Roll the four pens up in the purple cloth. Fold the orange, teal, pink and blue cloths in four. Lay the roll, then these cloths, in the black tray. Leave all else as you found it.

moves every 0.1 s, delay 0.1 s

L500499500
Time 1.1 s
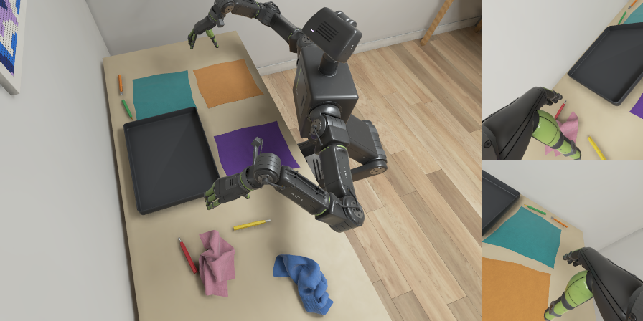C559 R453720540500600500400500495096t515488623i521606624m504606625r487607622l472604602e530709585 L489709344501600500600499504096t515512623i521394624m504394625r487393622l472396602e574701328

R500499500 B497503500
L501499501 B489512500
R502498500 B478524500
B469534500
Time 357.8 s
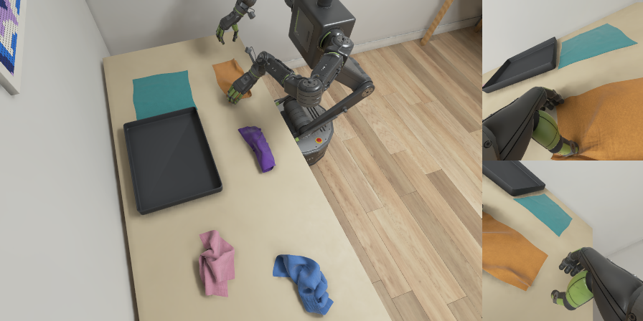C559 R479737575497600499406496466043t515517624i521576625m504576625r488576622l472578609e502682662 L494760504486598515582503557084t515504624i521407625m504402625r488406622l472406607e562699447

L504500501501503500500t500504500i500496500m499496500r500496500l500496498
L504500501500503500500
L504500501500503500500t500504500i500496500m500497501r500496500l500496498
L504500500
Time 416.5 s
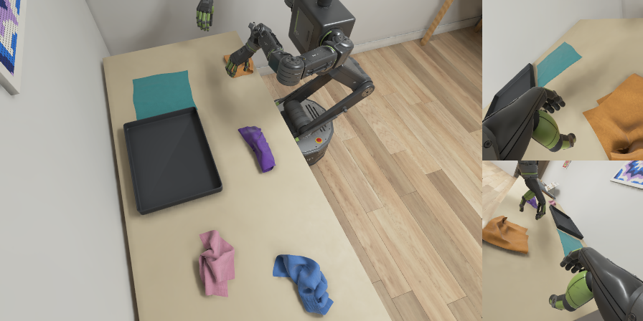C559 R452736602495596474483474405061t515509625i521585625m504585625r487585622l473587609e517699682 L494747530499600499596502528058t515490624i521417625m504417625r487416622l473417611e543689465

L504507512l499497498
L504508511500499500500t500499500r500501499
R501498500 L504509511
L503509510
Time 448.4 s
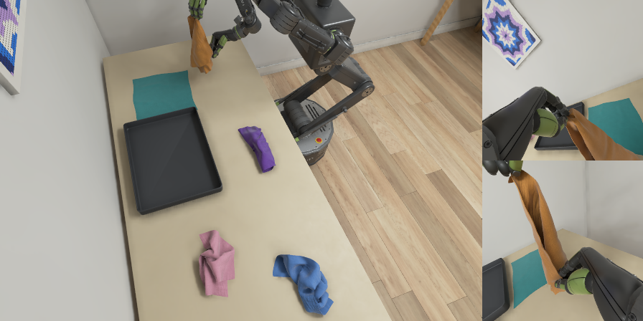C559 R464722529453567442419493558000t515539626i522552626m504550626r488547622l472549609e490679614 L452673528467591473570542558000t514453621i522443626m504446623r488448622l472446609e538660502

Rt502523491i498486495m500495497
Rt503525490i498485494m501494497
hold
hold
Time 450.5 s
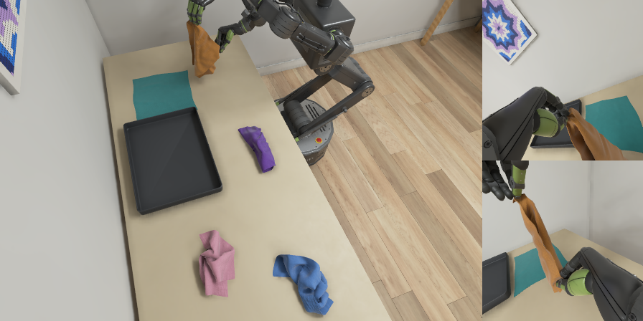C559 R472718533459569441414493551000t513541625i518552626m505550625r488547622l472549609e492675620 L450677524470593478571537559000t514453621i522443626m504446623r488448622l472446609e538662498

R505486507504490500500 L502507488504501499500
R501486507505489501500 L503506487504501500500
R498487508505488501500 L504505489503501500500
R496487509504488500500 L504504489503501500500
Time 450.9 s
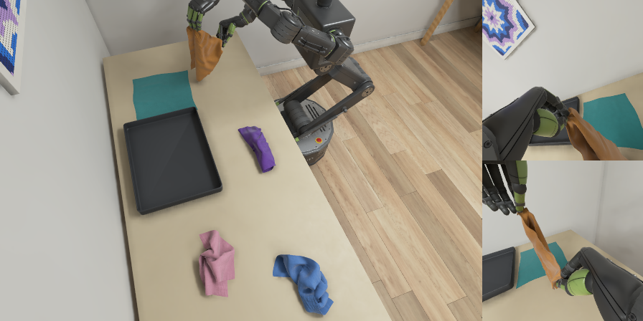C559 R474713537469573440407490536000t513541625i518552626m505550625r488547622l472549609e494673632 L451681518470594484573533560000t514453621i522443626m504446623r488448622l472446609e539664490

R496487509504488500500 L504503489
R496488509505488501500 L504503490502500500500
R495488509505488501500e508499523 L504502490502500500500
R495489508505488501500 L503502490502500499500
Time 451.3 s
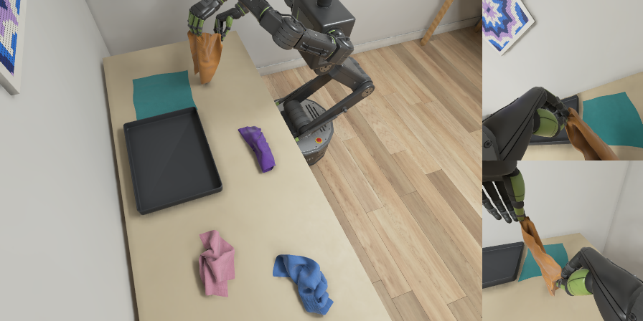C559 R473708540478577440403488520000t513541625i518552626m505550625r488547622l472549609e496674640 L452682515470595487573531561000t514453621i522443626m504446623r488448622l472446609e540666486

R495489508505488501500 L504502490502501499500
R495489508504488501500 L504502491502501500500
R495489508504488501500 L504502491
R495489508505489501500 L504502492502500500500
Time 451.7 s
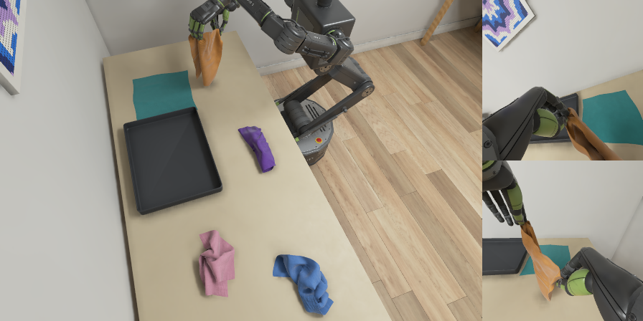C559 R470704545489582443401486499000t513541625i518552626m505550625r488547622l472549609e499675651 L453684510471595491574528561000t514453621i522443626m504446623r488448622l472446609e542667481

R496490507506489501500 L504501492502500500500
R496490506506488501500 L504501491502500500500
R495490505505488501500 L504502491502500500500
R494490504505488501500 L504502492502501500500
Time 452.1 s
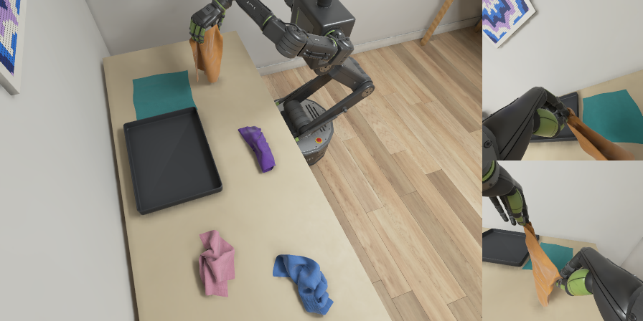C559 R468700548498586449403486480000t513541625i518552626m505550625r488547622l472549609e501676654 L454685507471596493574527562000t514453621i522443626m504446623r488448622l472446609e543669477

R494490503506489502500 L504502493502501499500
R492490501506489503500 L505502493502500499500e506499493
R489490500505489503500 L506502493502500499500e505499493
R487491499505489503500 L507500493502500500500
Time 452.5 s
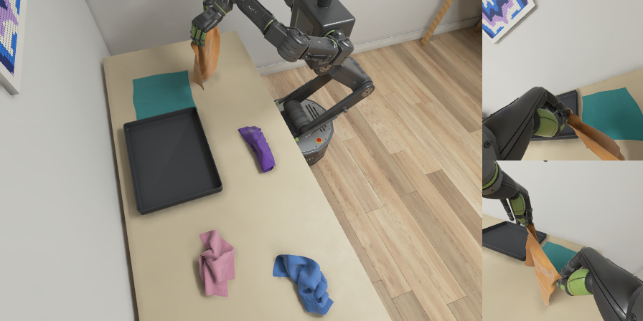C559 R464696550503590457408486463000t513541625i518551626m505550625r488547622l472549609e500675654 L455687504472596496575524562000t514453621i522443626m504446623r488448622l472446609e545669474

R487492499505490503500 L507501495502500499500
R486493498504490503500 L507501496
R486493497503491504500 L507501496501500499500
R486493497503492504500 L506501497502500499500
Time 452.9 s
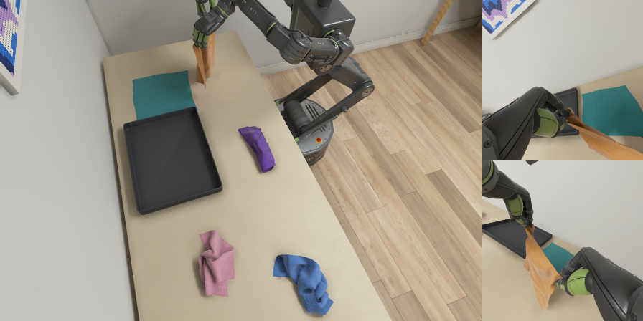C559 R459693549506593463415486450000t513541625i518551626m505550625r488547622l472549609e499676651 L457687502473596498575522562000t514453621i522443626m504446623r488448622l472446609e546670471

R486493497503492504500 L507500497
R485494496503493504500e496497487 L507500498501500500500
R486494495503493504500 L507500498501500500500
R486494495503493504500 L507500498501500499500
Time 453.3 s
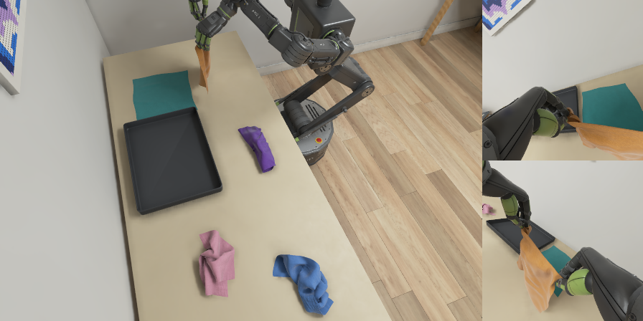C559 R452691548505595468422484440000t513541625i518551626m505550625r488547622l472549609e497676646 L460688501474597500575520563000t514453621i522443626m504446623r488448622l472446609e548670469

R486495496503494503500 L507500498501500499500
R489496497502495503500 L505499499501500499500
R492497498501497502500 L504499499
R497498498500498501500
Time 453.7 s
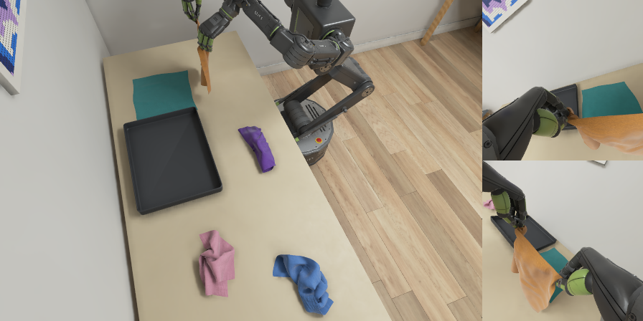C559 R446689546503596473429483432000t513541625i518551626m505550625r488547622l472549609e495675640 L462689501475597502576518563000t514453621i522443626m504446623r488448622l472446609e549671468

R500498500 L502499500
hold
hold
R501499500
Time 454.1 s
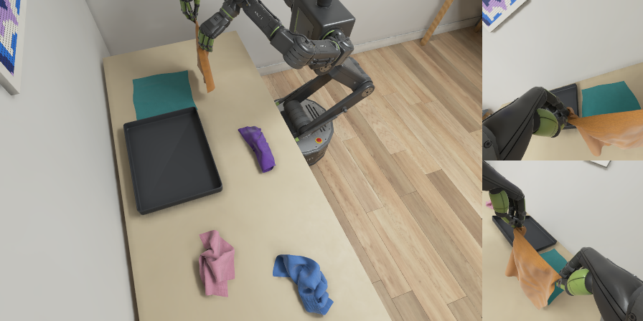C559 R445689546503596473430483430000t513542625i518551626m505550625r488547622l472549609e494676639 L462689501476597502576518563000t514453621i522443626m504446623r488448622l472446609e549671467

Rm500494497
hold
hold
hold
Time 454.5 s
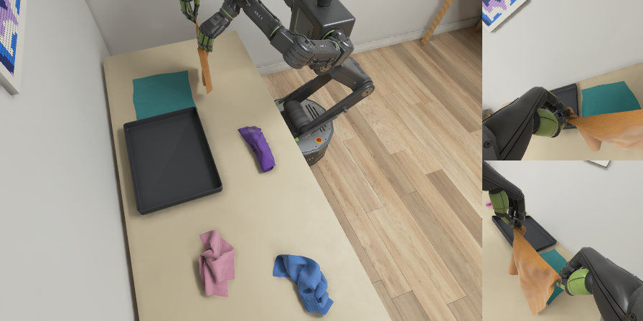C559 R445689546503596473430483431000t513542625i518551626m504550625r488547622l472549609e494676639 L462689501476597502576518563000t514453621i522443626m504446623r488448622l472446609e549671467

hold
hold
hold
hold
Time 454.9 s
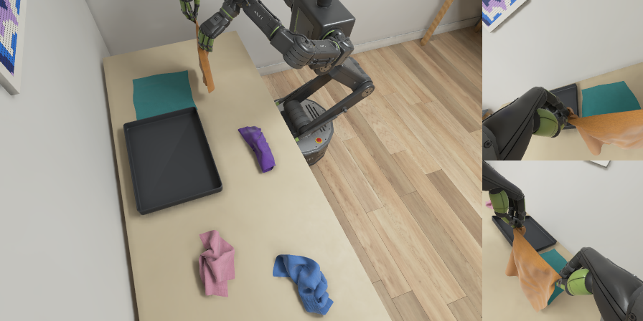C559 R445689546503596473430483431000t513542625i518551626m504550625r488547622l472549609e494676639 L462689501476597502576518563000t514453621i522443626m504446623r488448622l472446609e549671467

hold
hold
hold
hold
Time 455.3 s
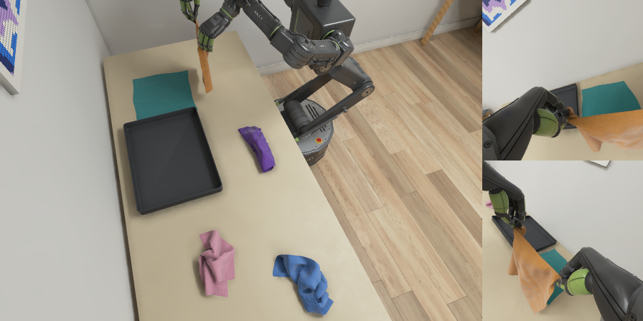C559 R445689546503596473430483431000t513542625i518551626m504550625r488547622l472549609e494676639 L462689501476597502576518563000t514453621i522443626m504446623r488448622l472446609e549671467

hold
hold
hold
hold
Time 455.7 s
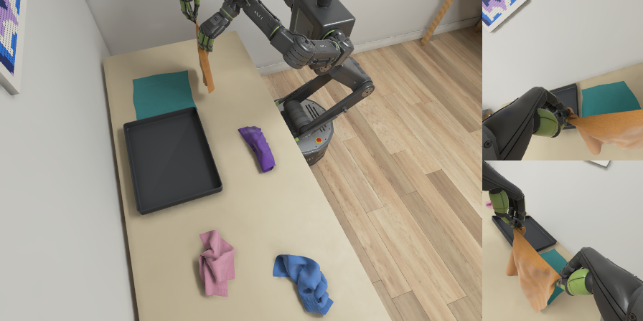C559 R445689546503596473430483431000t513542625i518551626m504550625r488547622l472549609e494676639 L462689501476597502576518563000t514453621i522443626m504446623r488448622l472446609e549671467

hold
hold
hold
hold
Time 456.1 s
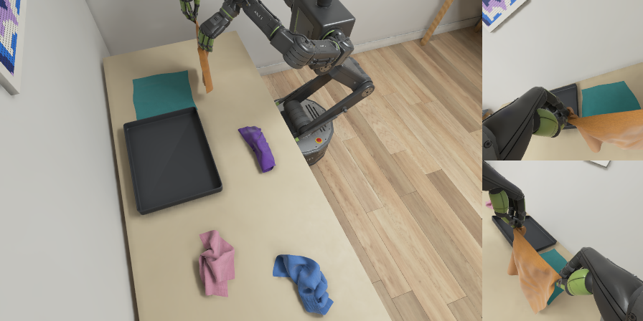C559 R445689546503596473430483431000t513542625i518551626m504550625r488547622l472549609e494676639 L462689501476597502576518563000t514453621i522443626m504446623r488448622l472446609e549671467

hold
hold
hold
hold
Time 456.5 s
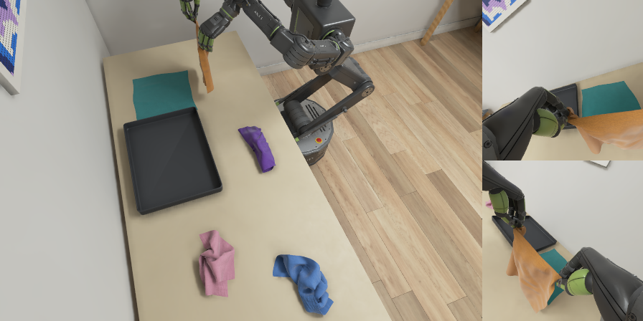C559 R445689546503596473430483431000t513542625i518551626m504550625r488547622l472549609e494676639 L462689501476597502576518563000t514453621i522443626m504446623r488448622l472446609e549671467

hold
hold
hold
hold
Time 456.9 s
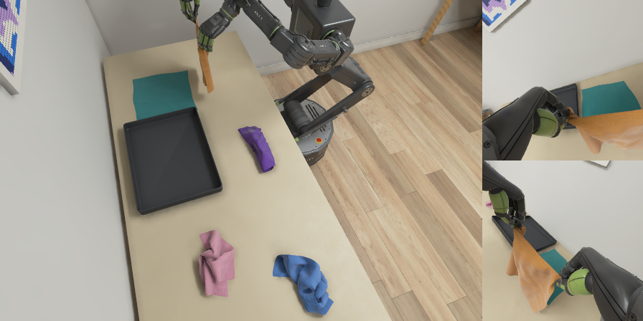C559 R445689546503596473430483431000t513542625i518551626m504550625r488547622l472549609e494676639 L462689501476597502576518563000t514453621i522443626m504446623r488448622l472446609e549671467

hold
hold
hold
R499499499 L499499499
R496499498 L496499498
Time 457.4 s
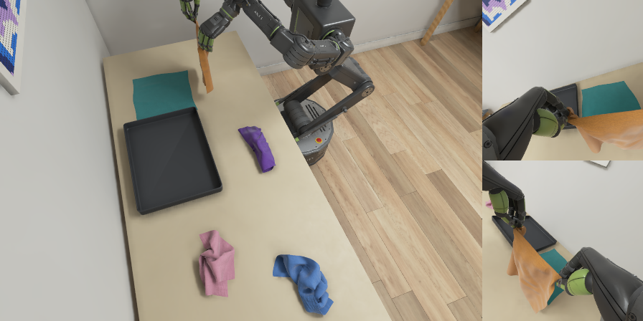C559 R444689546503596473430483431000t513542625i518551626m504550625r488547622l472549609e494676639 L462689501476597502576518563000t514453621i522443626m504446623r488448622l472446609e549671468

R493499497 L493499496
R491499496 L491499495
R490499496 L491500495
R490499496 L491501496
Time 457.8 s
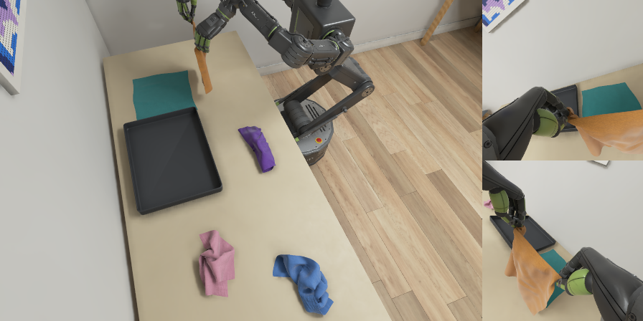C559 R441689545503596473430483430000t513542625i518551626m504550625r488547622l472549609e493676636 L458689499476597502576517563000t514453621i522443626m504446623r488448622l472446609e547671469

R490500496 L490501496
R489501496 L490501496
R490501496 L491501495
R490501496 L491501495
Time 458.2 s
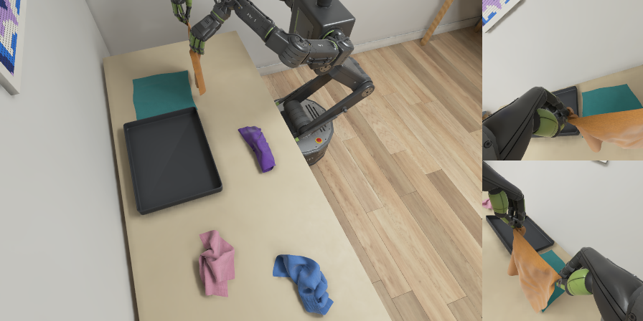C559 R436690543503596473430483430000t513542625i518551626m504550625r488547622l472549609e492677632 L454690498476597502576517563000t514453621i522443626m504446623r488448622l472446609e545672471

R490501496 L491502496
R491503497 L491503496
R493505498 L493505496
R495506498 L495507498
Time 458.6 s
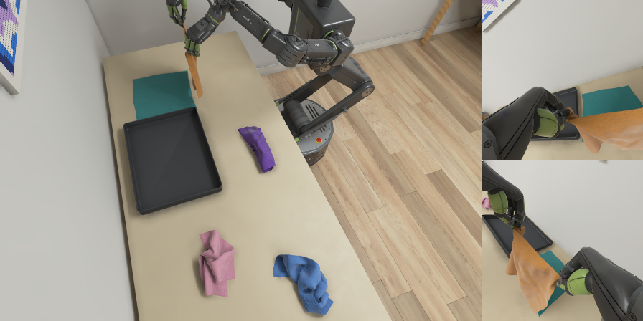C559 R431692541503596473430483430000t513542625i518551626m504550625r488547622l472549609e491678626 L449692496476597502576517563000t514453621i522443626m504446623r488448622l472446609e543674473

R498506499 L498508499
R501507500500499501500 L501507500e501502498
R503507501e500502503 L503507500e502501497
R504507502500499500500e499502503 L504507501
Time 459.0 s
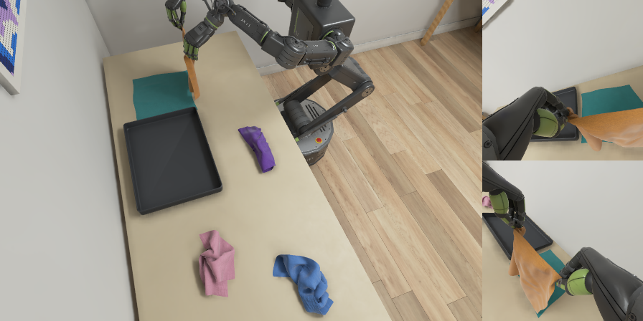C559 R430695541503596473431482430000t513542625i518551626m504550625r488547622l472549609e491680627 L448696496476597502576518563000t514453621i522443626m504446623r488448622l472446609e543675472

R504508502500498500500e499504504 L504508501
R505510501 L505510501
R508512502500499500500 L508512502
R511513504500499499500 L511513503501500499500
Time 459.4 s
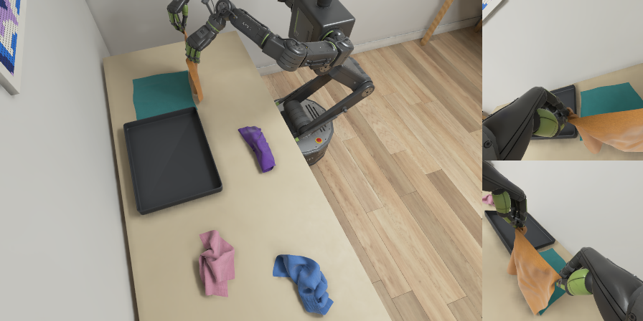C559 R432700541503596473432483428000t513542625i518551626m504550625r488547622l472549609e490682630 L450700496476597502576518563000t514453621i522443626m504446623r488448622l472446609e544677470

R514513505 L514513504
R515512506501499499500 L515512505
R515512506 L515512505500500499500
R515512505501499499500 L515513505501500499500
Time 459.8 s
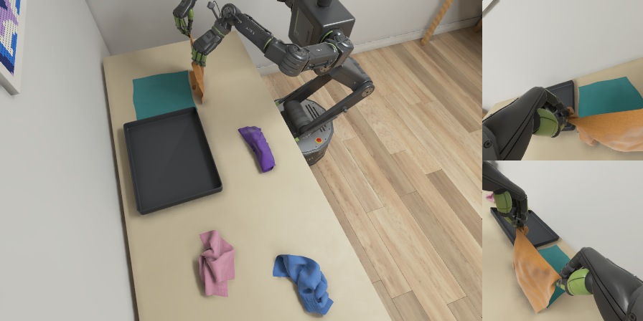C559 R437705543505596474433484427000t513542625i518551626m504550625r488547622l472549609e491684635 L455705498476597503576517563000t514453621i522443626m504446623r488448622l472446609e545679466

R515512505 L515513505501500499500
R516512505501499499500 L515512505501500499500
R516512505 L515512505
R515512505501499499500e503502511 L515513505501500499500
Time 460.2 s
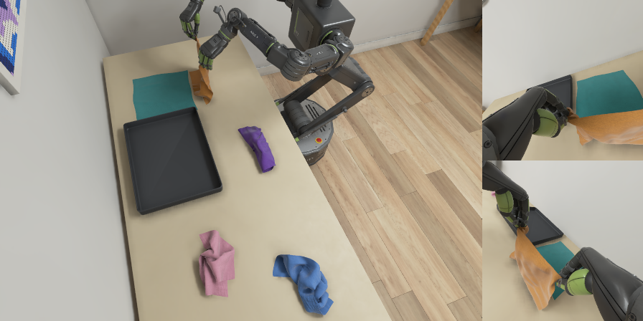C559 R443711545506597475434486426000t513542625i518551626m504550625r488547622l472549609e492686641 L461711500478597504576515563000t514453621i522443626m504446623r488448622l472446609e547681463

R515513505e503501510 L515514505501500498500
R516514505501499499500 L515514505e504503495
R516515506501499499500 L515515505501500499500e505503494
R516514506502500499500 L515514505501500499500
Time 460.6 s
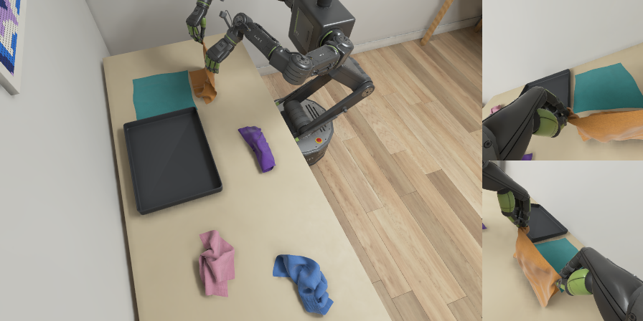C559 R450718548508597477434487426000t513542625i518551626m504550625r488547622l472549609e493687646 L468718502479598505576513564000t514452621i522443626m504446623r488448622l472446609e549683460

R515514505502500499500 L516514505501500498500
R515514505501499499500 L516515505501500498500
R515514505501499499500 L515515505501500498500
R516514506501499499500 L515515505501500499500
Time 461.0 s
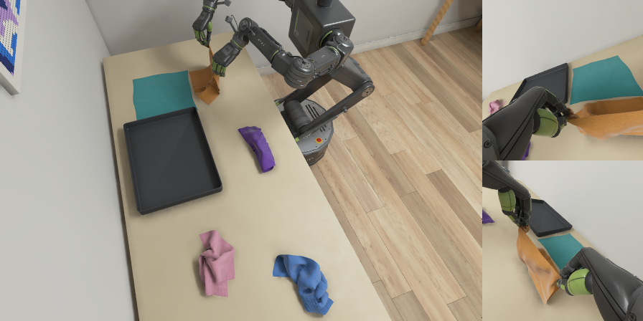C559 R457725550509597479435490425000t513542625i518551626m504550625r488547622l472549609e495689651 L475726505482598507576510564000t514452621i522443626m504446623r488448622l472446609e551686457

R516514505501499499500 L515514505501500499500
R516514505501499498500 L516514505501500498500
R516515505502499499500 L515514505
R515515506 L515515505501500499500
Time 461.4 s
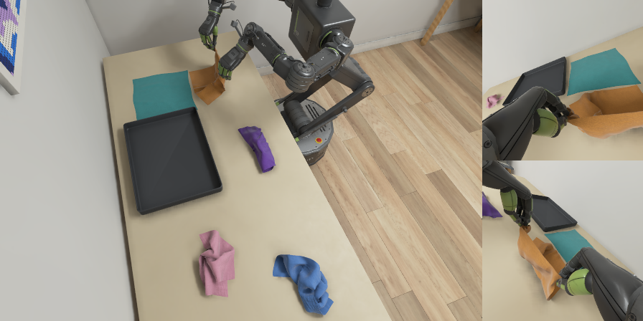C559 R463732553511598481436493424000t513542625i518551626m504550625r488547622l472549609e496692654 L481733507483598508576508564000t514452621i522443626m504446623r488448622l472446609e552689456

R515514506501500499500 L515515505502500499500e503504497
R515514505501499498500 L515515505
R515515505 L515515505501501499500
R515515505501499499500e503501506 L515515505501501498500
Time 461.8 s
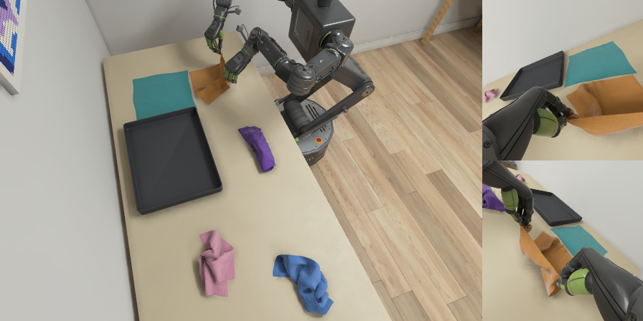C559 R469739555513598482436495423000t513542625i518551626m504550626r488547622l472549609e497694658 L487740509485598510577505564000t514452621i522443626m504446623r488448622l472446609e553692454

R516515505e503500505 L515515505501500498500
R515513505502500499500e502504505 L515515505
R516514506e502506505 L516515506501500499500
R516514505501499499500 L516514506501500499500
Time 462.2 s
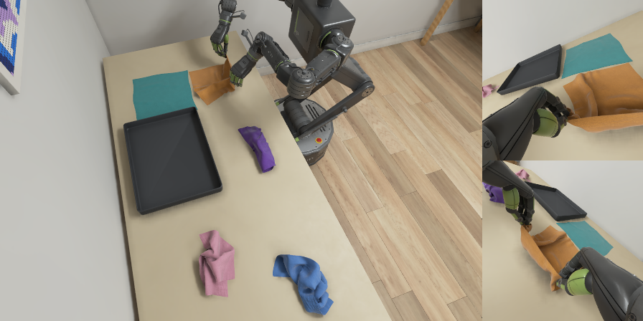C559 R476746557515598485436498423000t513542625i518551626m504550626r488547622l472549609e498696660 L494747512487598512577503564000t514452621i522443626m504446623r488448622l472446609e554695453

R516514505501498499500 L516513505501500498500
R516513506502499499500 L516514505501500498500
R515511505502499499500 L515512505501500498500
R514509504502499499500 L514509505502500499500
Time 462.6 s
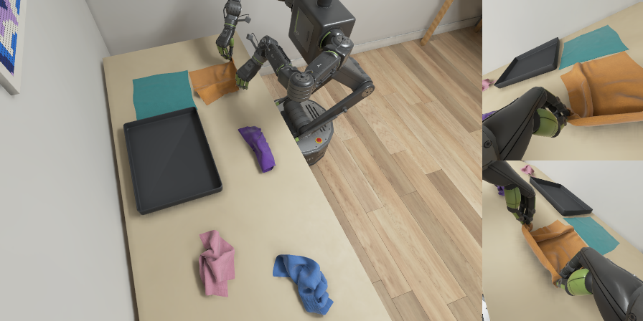C559 R482752559516598487438500422000t513542625i518551626m504550626r488547622l472549609e499697661 L500752514489599513577500564000t514452621i522443626m504446623r488448622l472446609e554698453

R513508504502499498500 L513508504502500498500
R513507504502499498500 L513508504
R513506504502499499500 L513507504501500498500
R513506505502498499500 L513506505502500498500
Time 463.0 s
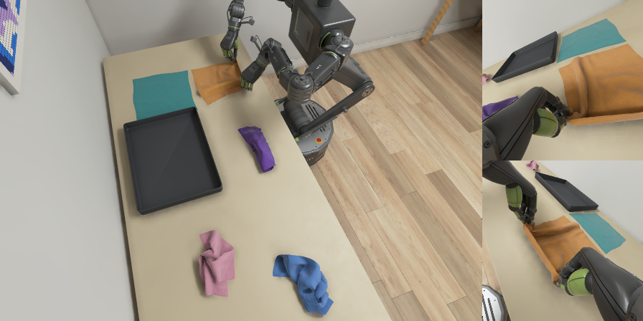C559 R487755561519598490439504421000t513542625i518551626m504550626r488547622l472549609e499699662 L505756516491598515577497564000t514452621i522443626m504446623r488448622l472446609e554700452

R512504504502498499500 L511504504502500498500
R510503503501498499500 L510503503
R508501502501498499500 L508501502501500499500
R505500502501498499500 L505500501e501497499
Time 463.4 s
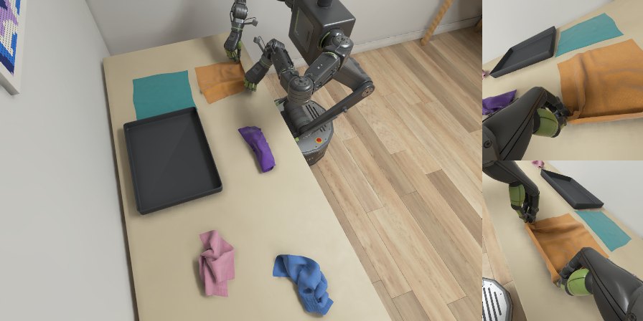C559 R492758563520598492441506419000t513542625i518551626m504550626r488547622l472549609e500699663 L510758517494598517577494564000t514452621i522443626m504446623r488448622l472446609e554702452

R503499501 L503500501
hold
R501499500
hold
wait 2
